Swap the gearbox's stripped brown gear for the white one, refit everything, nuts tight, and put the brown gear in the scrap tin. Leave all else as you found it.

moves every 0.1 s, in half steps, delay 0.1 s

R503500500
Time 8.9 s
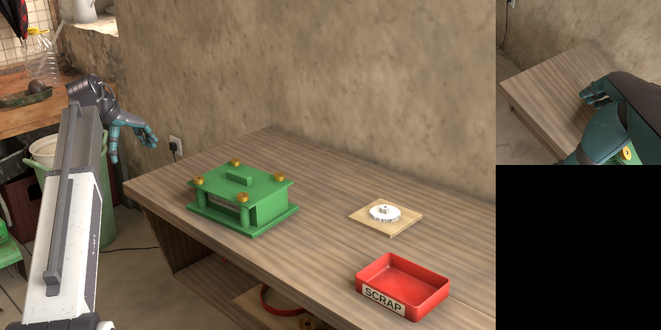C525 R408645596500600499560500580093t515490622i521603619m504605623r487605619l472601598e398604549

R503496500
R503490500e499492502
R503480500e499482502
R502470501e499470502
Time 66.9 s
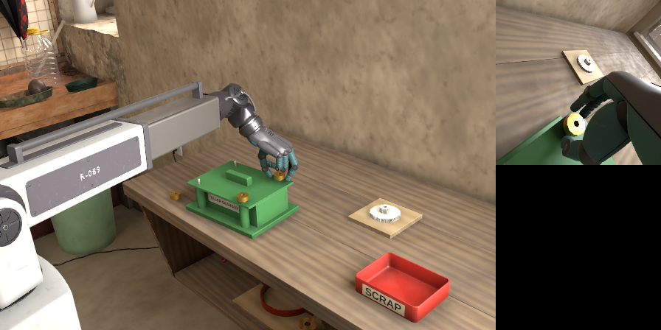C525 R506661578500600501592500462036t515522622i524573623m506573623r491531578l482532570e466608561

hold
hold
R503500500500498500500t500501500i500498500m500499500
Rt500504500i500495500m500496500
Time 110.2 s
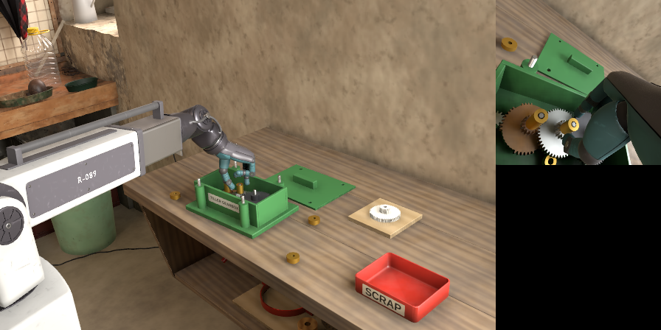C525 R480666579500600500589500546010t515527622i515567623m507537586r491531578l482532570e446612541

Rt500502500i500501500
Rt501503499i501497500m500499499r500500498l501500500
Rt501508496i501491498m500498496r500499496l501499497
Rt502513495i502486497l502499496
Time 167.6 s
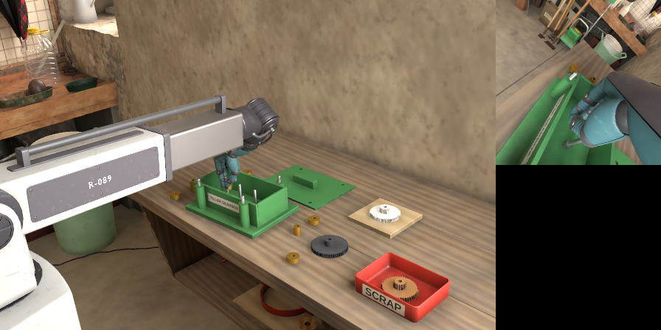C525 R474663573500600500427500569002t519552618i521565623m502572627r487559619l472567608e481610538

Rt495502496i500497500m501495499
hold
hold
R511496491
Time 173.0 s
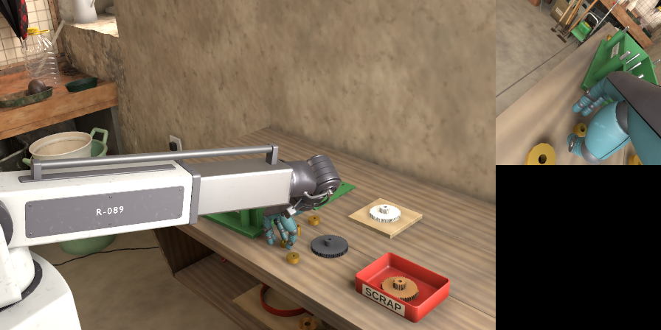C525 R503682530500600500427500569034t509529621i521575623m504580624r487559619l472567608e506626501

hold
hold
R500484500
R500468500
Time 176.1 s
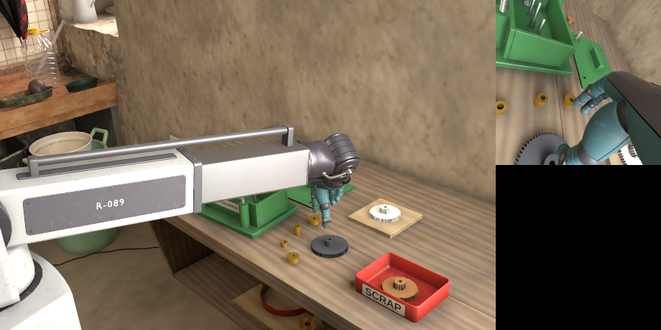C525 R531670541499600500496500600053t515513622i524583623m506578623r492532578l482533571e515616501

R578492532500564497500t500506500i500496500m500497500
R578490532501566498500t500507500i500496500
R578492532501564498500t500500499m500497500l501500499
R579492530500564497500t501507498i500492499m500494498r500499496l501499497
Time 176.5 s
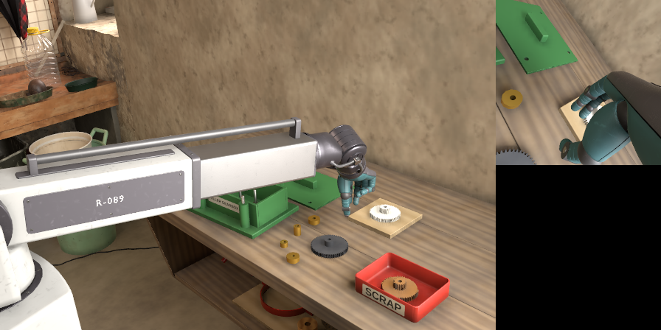C525 R548669547499600500544501590039t515519622i524574623m506572623r492532578l482533571e519615508

R578496532500562497500t500501500i500499500m500501500r500500499l501500500
R571502531500558497500t500504500i500498500m500499500
R554514522500550497500t501510498i499496499m500497499r500499498l501500499
R535524514500538497500t500501500i500502500m500502500r500500501l500500501
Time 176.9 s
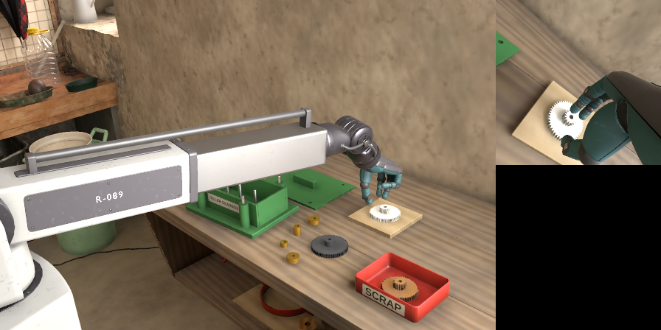C525 R563668553499600500576501565032t515523621i524570623m506570622r492531577l482532569e525615520

R518524507500522497500
R506520502498508499500t499495501m500504501
hold
hold
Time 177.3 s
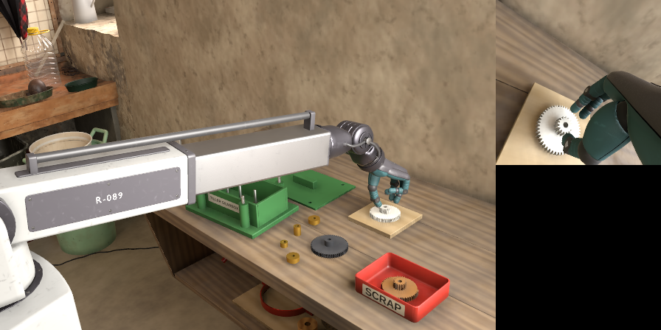C525 R570672556500600500589500545031t515525621i523571623m506572622r492531578l482532570e527619525

R500500500
hold
R499504502t500501500i500499500m500499500
R499520504t500505500i500496500m500495500
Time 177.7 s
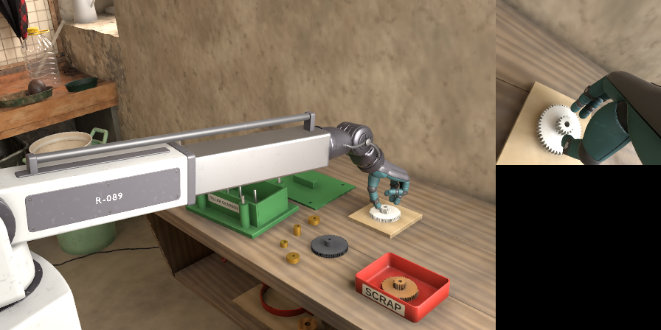C525 R570673556500600500589500545034t515523622i524572623m506572623r492531578l482532571e527620526

R496534507t500508500i500492500m500492500
R498524506t500511500i500490500m500490500
Rt500510500i500490499m500490500
Rt501504499i500499500m500498499r500500499l501500499
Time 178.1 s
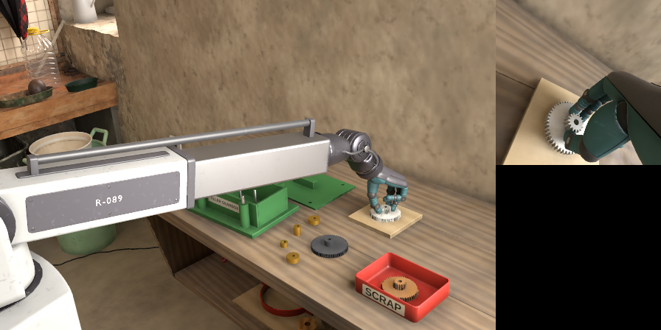C525 R569678557500600500589500545020t515530622i524565623m506565623r492531578l482532571e526623527

Rt501511495i499496498m500495497r500499496l501500497
Rt502520490i498492497m499491494l502499496
R500504500500498500500r500499496l502499496
Rt502519492i498489497m499489495r500499496l502500496
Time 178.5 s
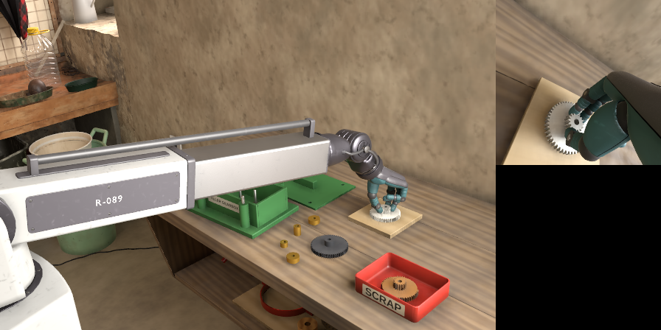C525 R569678557500600500589500545015t516534621i523563622m506564622r492531576l482532568e526624527

Rm500489496r500499496l502499496
Rt501518493r500499496l501499496
Rr500499496l501499496
hold
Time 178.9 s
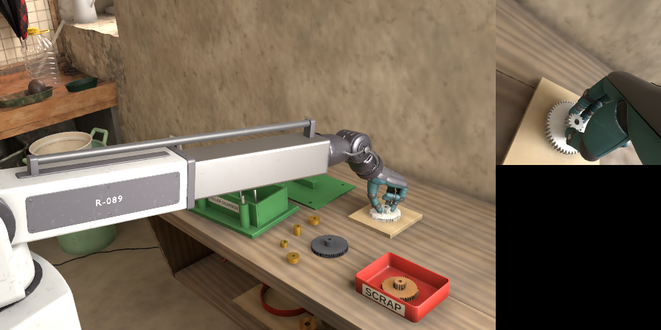C525 R569678557500600500589500546014t516534620i523563622m506563622r492530572l484530563e526624526

Rr500499496l500500497
hold
Rr500499496
R502500501r500500496l500501499
R502488501
R499472502
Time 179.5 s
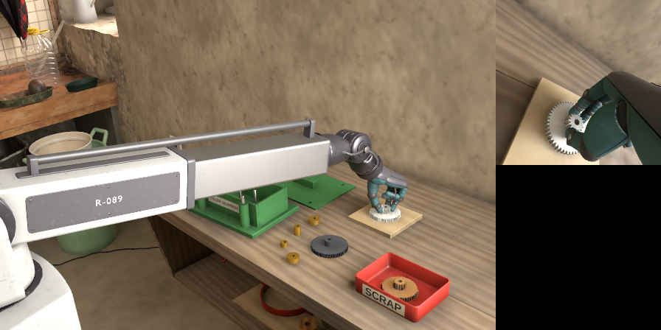C525 R569678557500600500589500546014t515534620i523563622m506563622r492528566l483530558e527624526

R487444502
R472424508r499500497l501500500
R442428519
R416444528
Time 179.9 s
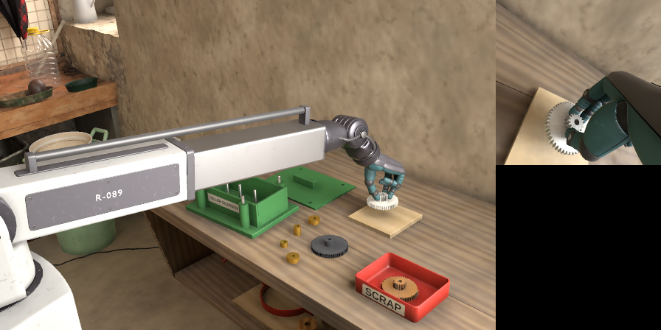C525 R568669557500600500589500546014t515534621i523563622m506563622r492528565l483531557e523614527

R400464531
R393476533
R393482533
R394482533
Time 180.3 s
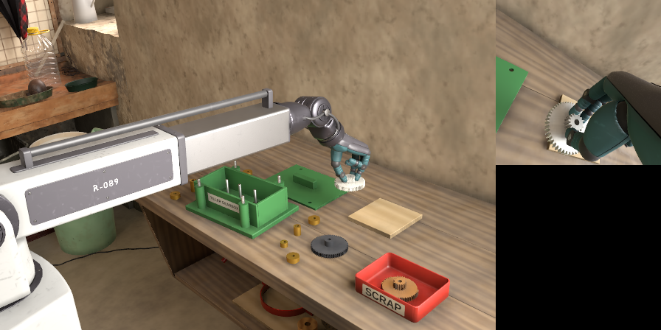C525 R548658563501600500589499546014t515534621i523563622m506563622r492528564l483531557e504606531

R395480534
R395480534
R394480533
R395482532
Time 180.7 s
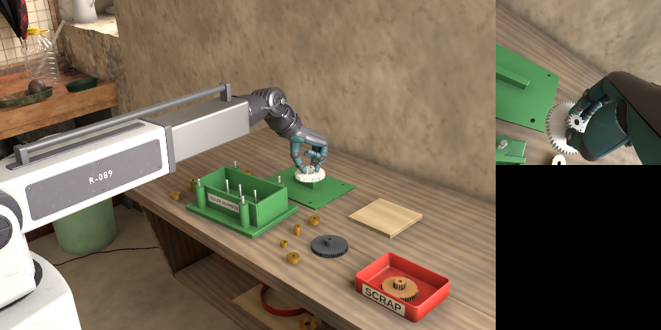C525 R522654571501600500589499546014t515534621i523563622m506563622r492528564l483531557e482602537

R395482534
R395482534
R394482533
R396484533
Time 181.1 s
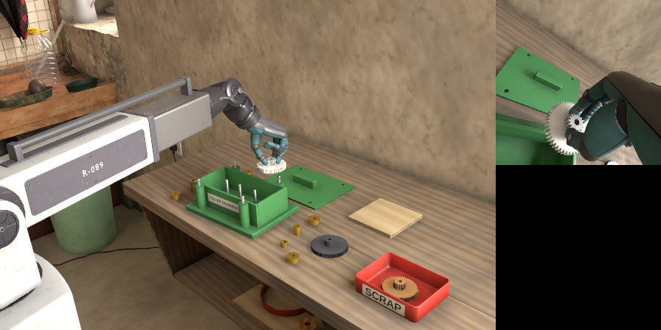C525 R498650579501600500589499546014t515534621i523563622m506563622r492528564l483531557e461599542

R400498531500502503500
R411516527
R438542521
R467558511
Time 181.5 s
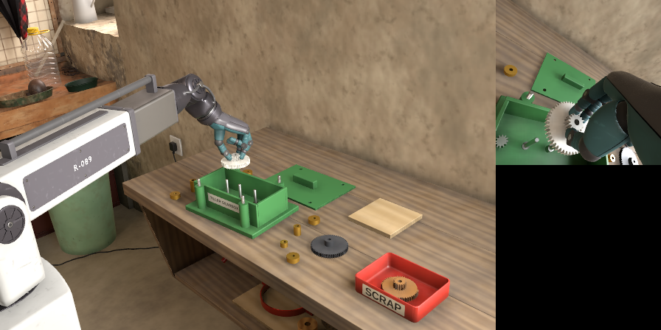C525 R476649585501600500589500545014t515534621i523563622m506563622r492528564l483531557e442599547

R489548504
R500526500
R503510500
R503502500t500518492m500490496
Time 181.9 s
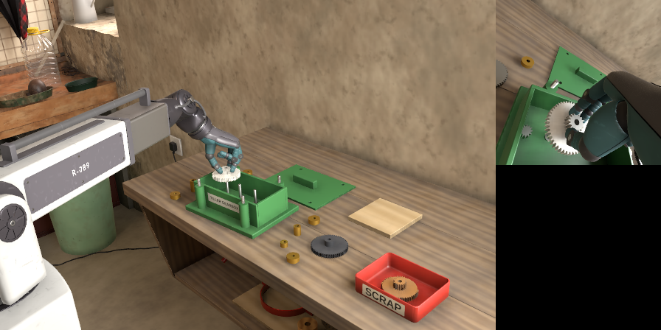C525 R471659587500600500589500545014t515534621i523563622m506563622r492528564l483531557e438607548

hold
hold
R503500500500502500500
R501504498501504498500
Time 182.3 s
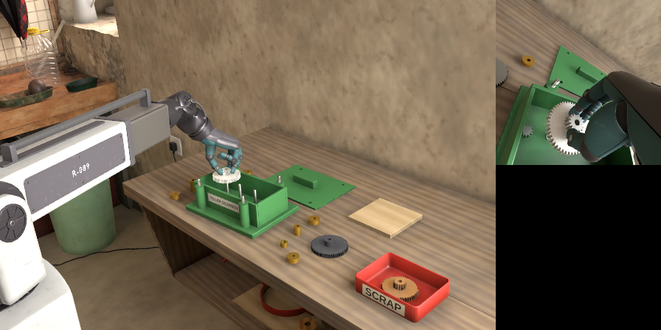C525 R471659587500600500589500545014t513534620i523562622m506563622r492528564l483531557e438607548

R500508497501506498500t503518493m500489496
R501508498
R503508500
R502508501
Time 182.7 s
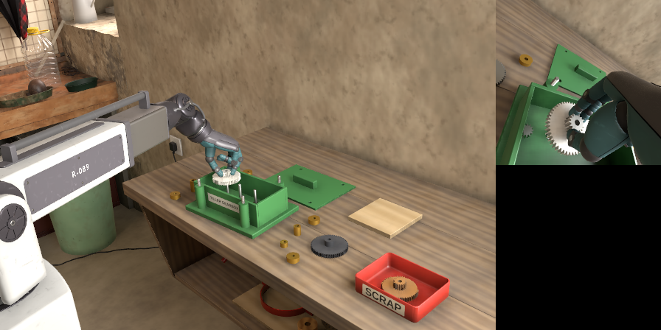C525 R471661587501600500591499542014t513534620i523562622m506563622r492528564l483531557e438608548

R500508500t504519493i499491498
R501510498
R503510500
R503510500
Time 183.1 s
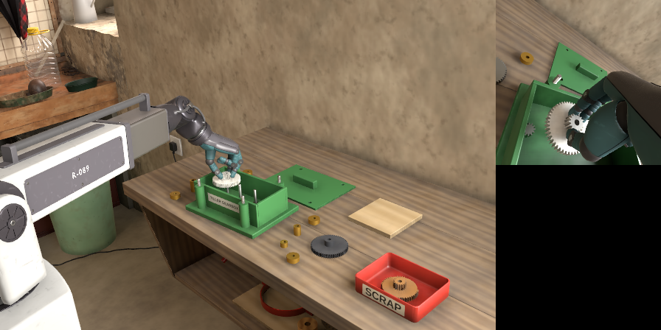C525 R471663587501600500591499542014t514534621i524562622m507563623r492528564l483531557e437610548

R503512500
R501512498
R501510498
R503510500
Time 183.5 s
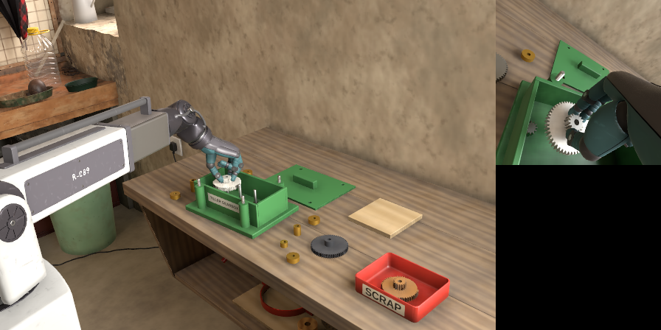C525 R471665587501600500591499542014t514534621i524562623m507563623r492528564l483531557e438612548

R503512500
R503512500
R503510500
R503510500
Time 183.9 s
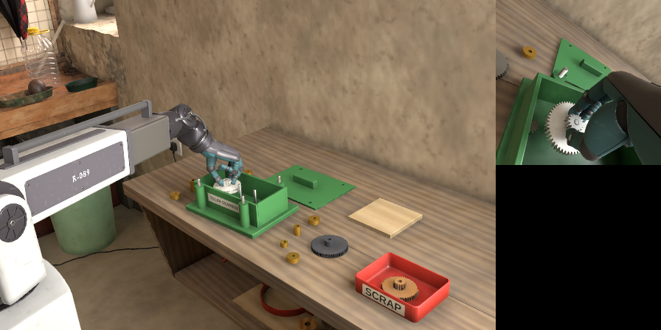C525 R471668587501600500591499542014t514534621i524562623m507563623r492528564l483531557e438614548

R501510498t504519492i498490497
R501510498
R503512500
R503512500
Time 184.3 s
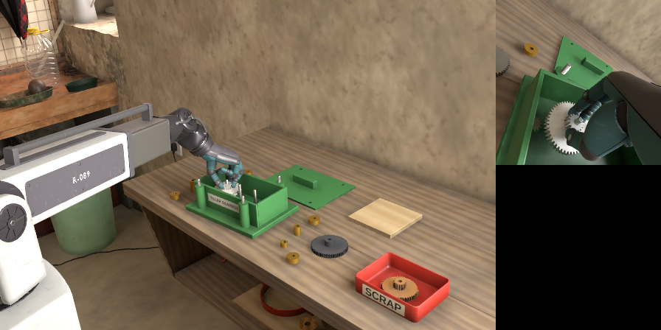C525 R471670587501600500591499542014t515534621i524562622m507563622r492528564l483531557e438616548

R503510500
R500510500
R500512500
R503512500
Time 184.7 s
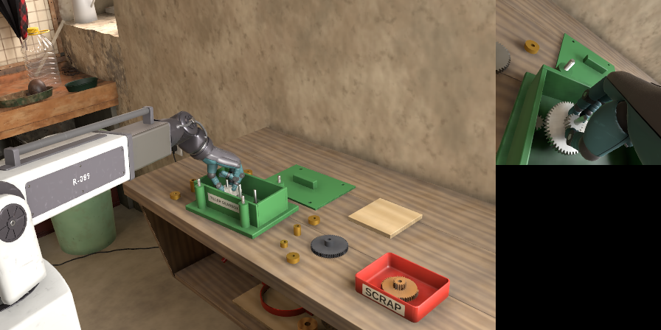C525 R471672587501600500591499542014t515534621i524562622m507563622r492528564l483531557e438618549

R503510500
R503510500
R502510501
R501508498
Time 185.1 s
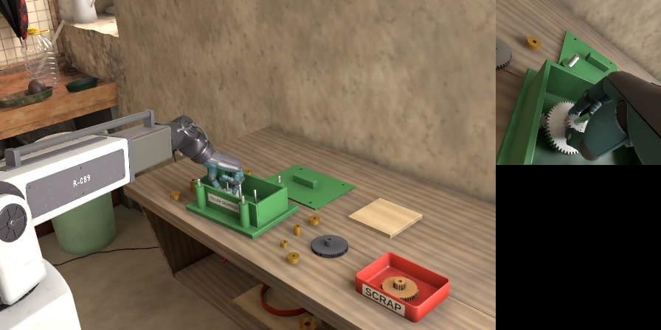C525 R471675587501600500591499542014t515534621i524562622m507563622r492528564l483531557e438620549

R501504498
hold
hold
Rt502512495i499493498m499493497r500500499
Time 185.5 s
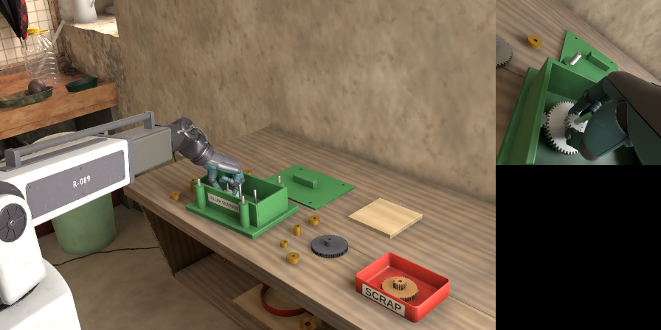C525 R471676587501600500591499542014t515534621i524562622m507563622r492528564l483531557e438621549

R503502500499500502500t500503499i500498499m500498499r500500499l500500501
Rt500499500i500501500m500501500r499500500l499500500
Rr499500500l501500500
Rt500499500i500501500m500501500r500500499l501500500
R502498501500498500500t500499500i500501500m500501500r501500500l501500500
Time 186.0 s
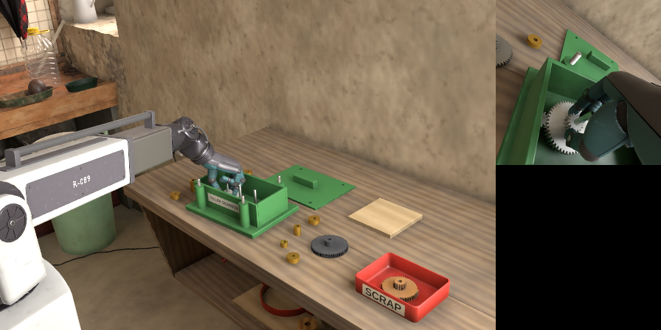C525 R471676587500600500591500542017t515532621i524564622m506564622r491528564l482530556e438621549

R502482501t500496500i500504500m500504500
R503460500t500491500i500508500m500508500r500501504l500499504
R501436498m500507500r499501506l500500508
R500424503m500504500r499500506l500500507
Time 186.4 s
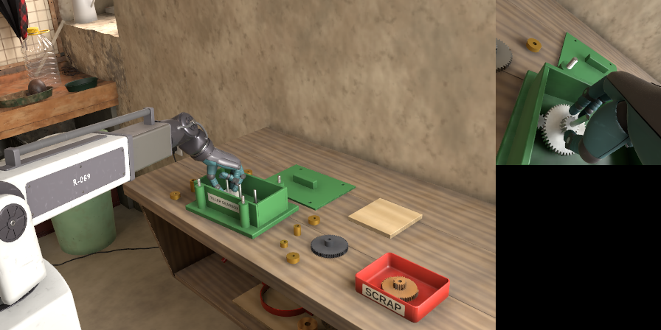C525 R471673587500600500590500543021t515530621i524566622m506567623r492528564l483530556e438617549

R496434526t500498500i500501500r499502508l500502509
R492454553500498500500t500500501r500502506
R484476584500496500500t500500501r500502505
R479490608500496500500r500501503
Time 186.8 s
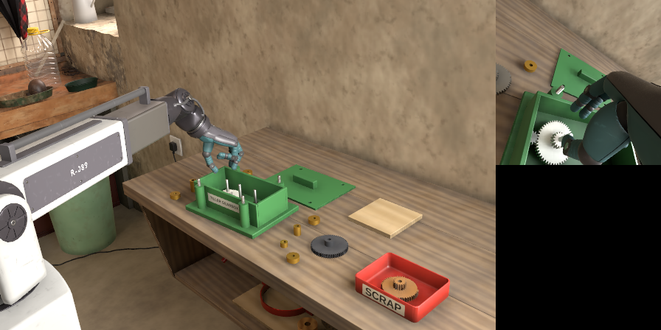C525 R470659590500600500590500543034t515523621i524572622m506572623r491530574l482531565e437606554

R477500617500496500500l500501502
R478508615502496501500l500501502
R480532604502496501500l500501502
R486560582502496501500
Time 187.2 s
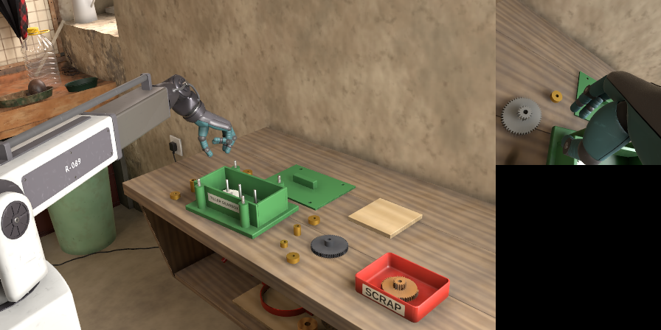C525 R465657614500600499589500546034t515523622i524572622m506572623r492531578l482532569e434605577

R490576549502496501500
R497576519l500500501
R502556504503498500500
R501530498
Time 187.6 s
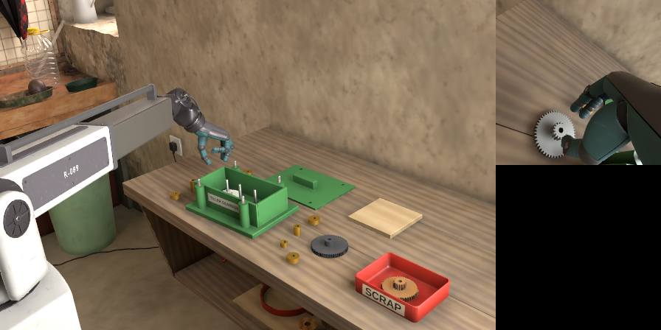C525 R462672629500600499588501548034t515523622i524572622m506572623r491531578l482532570e433618589

R501510498
hold
hold
R501520496t500502500i500501500m500499500
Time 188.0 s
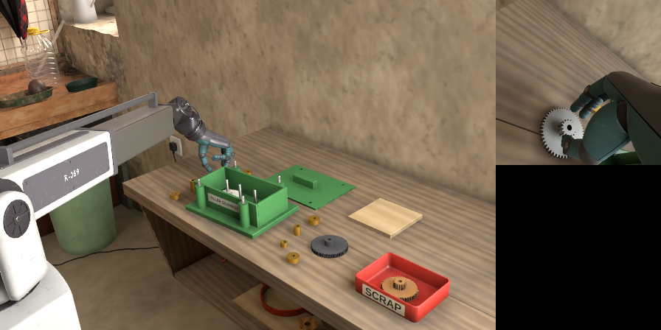C525 R461676630500600500587500549034t515523622i524572622m506572623r491531578l482532570e433622589

R500536494t500505500i500498500m500496500
R500526497t500509500i500494500m500492500
Rt500511500i500491500m500490500
R503504500t500511500i500491500m500490500
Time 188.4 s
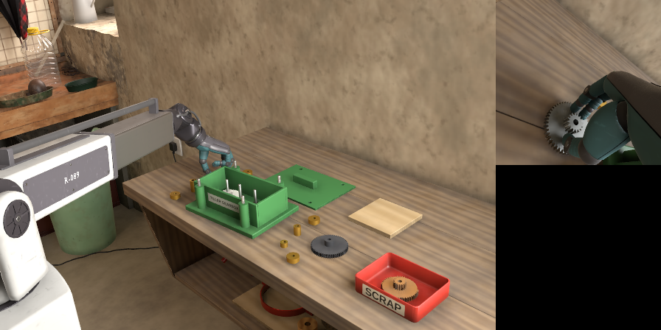C525 R461681629500600500587500549028t515526622i524570623m506569623r491531578l482532570e433626588

Rt500505499i499491499m500498500
Rt500502500i499503501m500502500
Rt501509497i499498500m500495498r500500498l501500499
R503504500500498500500t502518493i498494498m499490496r500499496l501499496
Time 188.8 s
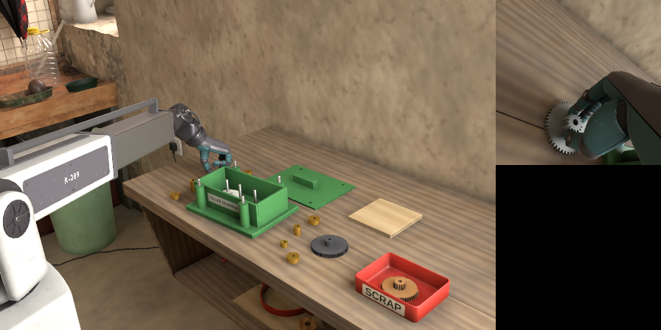C525 R461681629500600500587500549017t515532622i524564623m506564623r491531578l482532570e433626588

Rt503523489i498487496m499486494l502499496
R503504500t503522490r500499496l502499496
Rt503522491m500488495r500499496l502500496
Rr500499496l501499496
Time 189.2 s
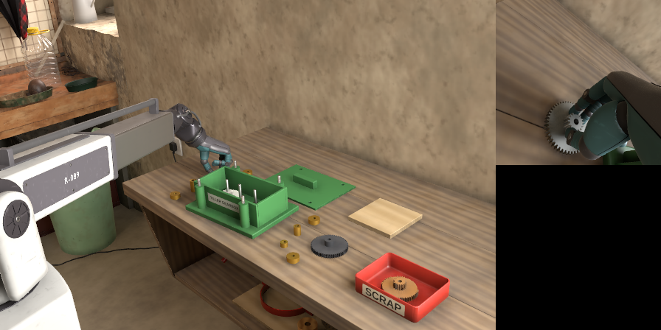C525 R461681629500600500587500549013t515535621i523564622m506562622r492530575l483531566e433626588

Rt502522491r500499496l501499496
Rr500499496l500499496
hold
R503500500r500499496l500500498
R503490500i498488497r500499496l500501498
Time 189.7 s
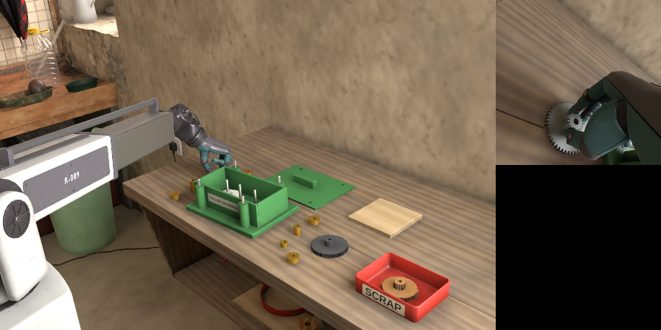C525 R461681629500600500587500549013t515535621i524564622m506562622r492529570l483530560e433626588

R503472500
R503442500r500500496l500501498
R503416497
R506404484500502500500
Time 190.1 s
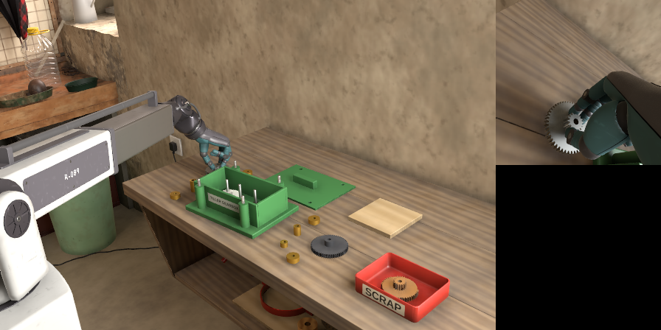C525 R461673629500600500587500549013t515535621i524564623m506562623r492528566l483531557e433621588

R511406468r500501497
R522428443500502500500
R530452421
R535474409500502500500
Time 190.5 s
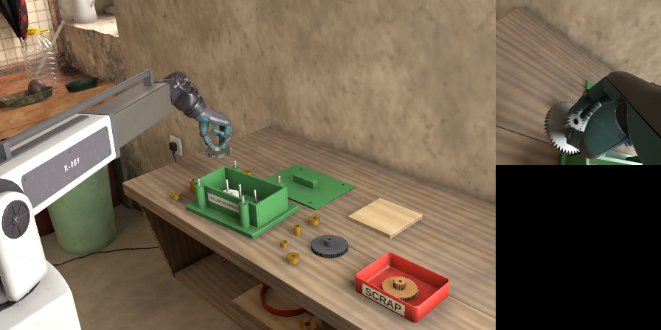C525 R464656622500600500588500548013t515535621i524564623m506562623r492529564l483531556e435605581

R537486403
R536494402498502499500
R537496400498504499500
R537500403
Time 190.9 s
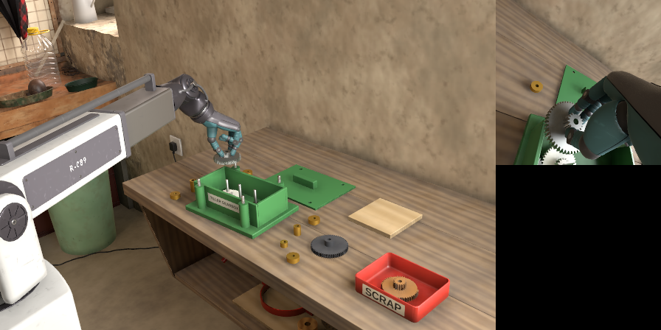C525 R471653601500600500588500547013t515535621i524564623m506562623r492529564l483531556e440602561

R535504406t501521491
R528516427499502502500
R520526451
R511526475
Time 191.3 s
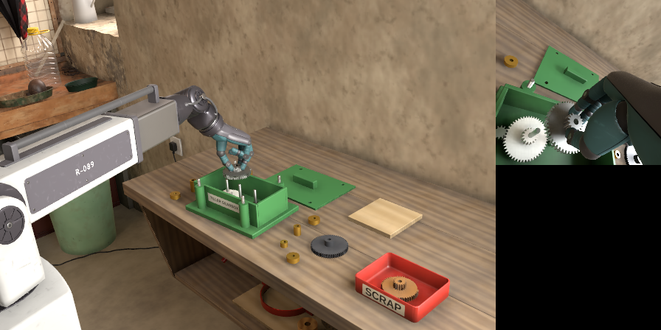C525 R479656581500600500589500545013t515535621i524564623m506562623r492529564l483531556e445603543

R505520491
hold
R502500501
hold
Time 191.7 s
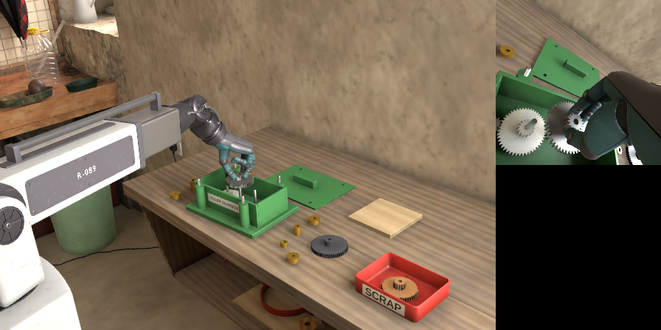C525 R480659578500600500589500545013t515535621i524564623m506562623r492529564l483531556e446607540

hold
R500498500501502498500
R498502499501504498500
R500504497
R500506497
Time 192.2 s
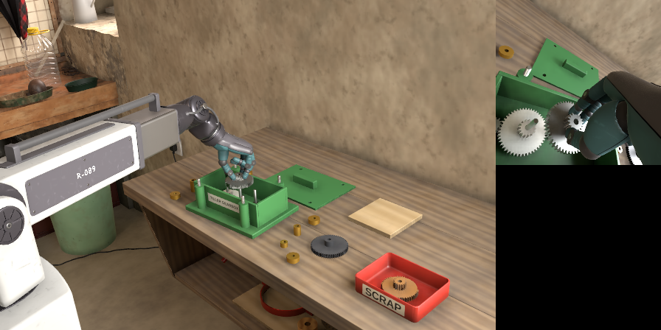C525 R479660578501600500590499544013t515535621i524564623m506562623r492529564l483531556e445607540

R501506498
R503506500
R503506500
R501508498
